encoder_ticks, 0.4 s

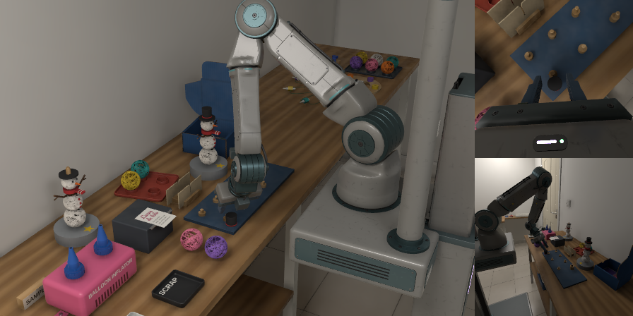R joints 9 50 37 144 65 -63 171, 412 38 67, 43 -38 -82, -66 -75 0, 44. Torso joints 589. Base. Camera -260 1284 952, 41 -79 -46, -89 -46 -1
2156,2613,2468,3689,2793,1333,3999,44,589,0,0,2048

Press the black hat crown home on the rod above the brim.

2178,2708,2475,3666,2740,1265,4012,44,588,0,0,2048
